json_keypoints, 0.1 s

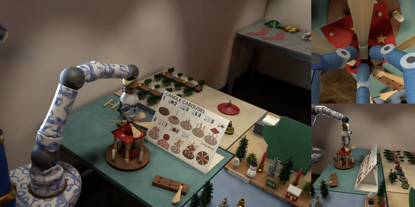R 530 -26 977, -2 -1 -100, 52 -85 0, 19, tips 0 -17 147, 16 9 146, -14 8 146. Base. Camera -565 -992 1937, 69 51 -51, 63 -77 9
{"arm": {"points": [531.6, -24.9, 1096.7, 519.6, -9.9, 976.7, 539.6, -42.8, 976.7], "thumb": [0.0, -17.4, 146.6], "index": [15.9, 8.8, 146.2], "middle": [-13.9, 8.2, 145.6]}, "base": [0.0, 0.0, 0.000]}

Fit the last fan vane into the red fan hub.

{"arm": {"points": [531.8, -27.8, 1120.5, 519.3, -12.1, 1000.5, 540.2, -46.4, 1000.5], "thumb": [0.0, -18.2, 146.6], "index": [16.2, 9.4, 146.2], "middle": [-15.8, 9.1, 146.6]}, "base": [0.1, 0.1, 0.000]}
